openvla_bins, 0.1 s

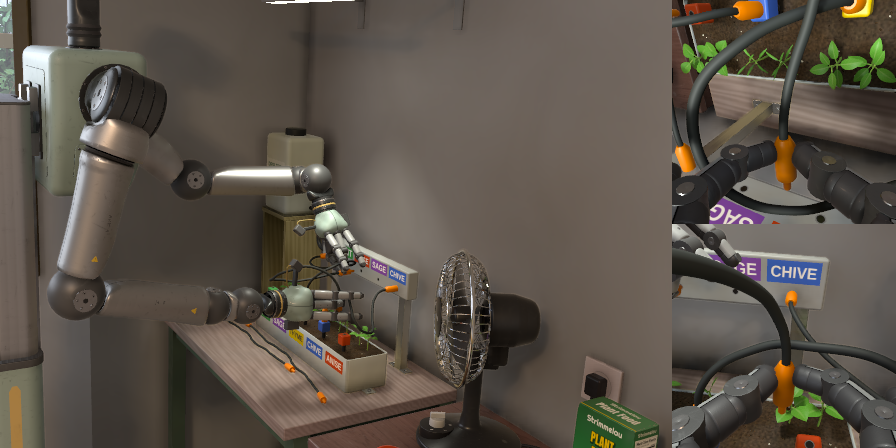R 0 173 1751, 81 1 58, 58 7 -81, 7, tips 0 -13 144, 23 78 145, 0 12 145, -23 77 145. L 14 111 1909, 27 96 -12, -35 22 91, 7, tips 0 14 143, 23 -81 144, 0 -11 144, -23 -78 145. Base. Camera 751, 5 -97 -22

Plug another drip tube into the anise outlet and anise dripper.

128 128 128 128 128 128 0 128 128 128 128 128 128 128 128 128 128 128 128 128 128 128 128 128 128 0 128 128 128 128 128 128 128 128 128 128 128 128 128 128 128
